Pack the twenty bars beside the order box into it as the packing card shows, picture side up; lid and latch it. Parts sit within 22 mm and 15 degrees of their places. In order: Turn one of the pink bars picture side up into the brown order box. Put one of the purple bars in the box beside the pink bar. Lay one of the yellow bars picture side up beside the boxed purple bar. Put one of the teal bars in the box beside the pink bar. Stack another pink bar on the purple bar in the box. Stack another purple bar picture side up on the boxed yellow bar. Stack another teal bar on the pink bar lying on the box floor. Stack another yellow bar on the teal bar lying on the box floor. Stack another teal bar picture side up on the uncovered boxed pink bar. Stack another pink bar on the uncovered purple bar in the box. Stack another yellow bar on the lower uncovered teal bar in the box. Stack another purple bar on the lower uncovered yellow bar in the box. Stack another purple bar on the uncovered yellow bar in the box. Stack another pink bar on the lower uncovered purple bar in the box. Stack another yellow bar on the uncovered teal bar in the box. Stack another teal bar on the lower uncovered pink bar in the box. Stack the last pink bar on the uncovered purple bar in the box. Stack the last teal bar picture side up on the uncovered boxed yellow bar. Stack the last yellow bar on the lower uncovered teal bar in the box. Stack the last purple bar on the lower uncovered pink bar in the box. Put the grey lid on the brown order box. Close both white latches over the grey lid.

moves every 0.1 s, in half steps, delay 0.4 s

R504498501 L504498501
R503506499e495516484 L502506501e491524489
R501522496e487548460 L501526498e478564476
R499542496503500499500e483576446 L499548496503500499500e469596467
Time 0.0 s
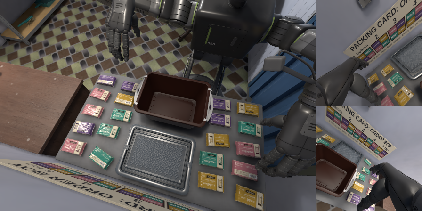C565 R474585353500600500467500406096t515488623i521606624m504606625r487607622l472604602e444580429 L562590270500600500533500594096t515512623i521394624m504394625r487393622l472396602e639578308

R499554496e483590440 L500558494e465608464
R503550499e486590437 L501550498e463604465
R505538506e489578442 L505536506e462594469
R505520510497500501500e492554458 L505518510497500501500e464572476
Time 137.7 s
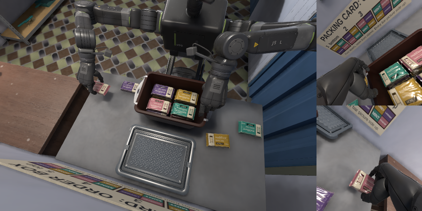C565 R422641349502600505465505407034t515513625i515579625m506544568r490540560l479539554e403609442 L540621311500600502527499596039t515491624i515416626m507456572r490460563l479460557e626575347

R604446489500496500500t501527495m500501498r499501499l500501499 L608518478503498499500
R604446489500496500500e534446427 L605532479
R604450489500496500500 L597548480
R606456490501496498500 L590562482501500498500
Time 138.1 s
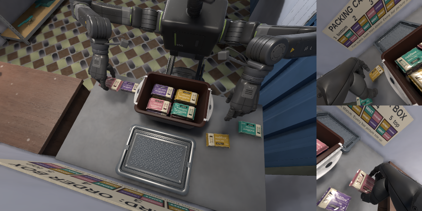C565 R443629347501600505467505406034t516513625i515579625m506544565r491541557l479540552e406597432 L563621306501600504528496596039t515490624i515416626m507456574r490460566l479461560e644587353

R608466490500496500500 L578578485
R611476489500496500500e563444434 L567582488
R611494489e569450436 L549570492
R606508490e568460438 L533552496
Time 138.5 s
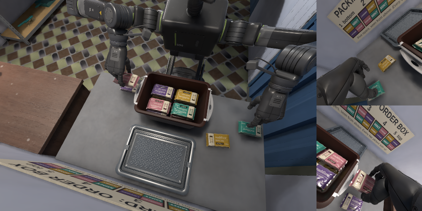C565 R464619344501600505470505405035t515513625i515579625m506545563r490542556l478541551e413585418 L584628301501600505527495596039t515490624i515416626m507456574r490460566l479461560e657599361

R586520494e557476445 L518528497
R560520496e542486461
R530514499e522494478
hold
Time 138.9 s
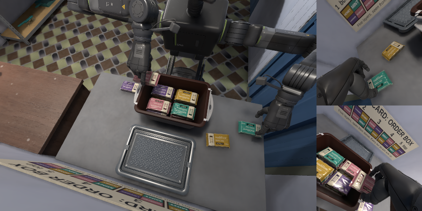C565 R486614341500600505472505404035t515513625i515579625m506545563r490542556l478541551e425574404 L598644298502600506527494596039t515490624i515416626m507456574r490460566l479461560e664610369

hold
R497498501500498500500
hold
R499496502
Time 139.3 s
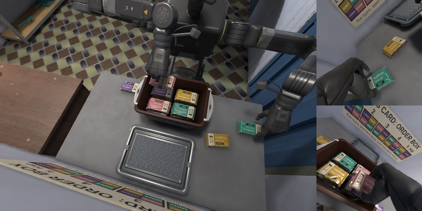C565 R500619340500600505472505404035t515513625i515579625m506545563r490542556l478541551e434570396 L601648298502600505527494596039t515490624i515416626m507456574r490460566l479461560e665612370

hold
L497496503
R496496505 L495496503
L495496503
